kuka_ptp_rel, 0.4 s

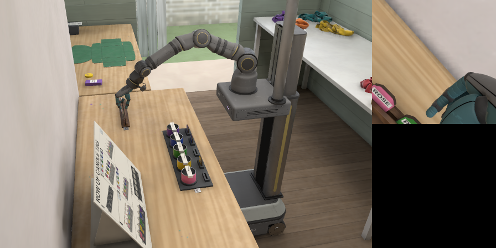R joints 12 57 25 64 -41 29 27, 688 33 66, 0 0 -100, 100 -1 0, 6, tips 12 26 105, 13 53 105, 5 36 62. Torso joints 588. Base. Camera 745 1657 971, -19 -83 -53, -98 22 1

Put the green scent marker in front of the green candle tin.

PTP_REL {A1 -0.77, A2 1.28, A3 -1.54, A4 0.67, A5 -0.69, A6 -2.23, A7 1.40}
GRIP(8.4)
SET_thumb({thumb_x -0.1, thumb_y -2.3, thumb_z 0.0})
SET_index({index_x 0.3, index_y 1.1, index_z 0.1})
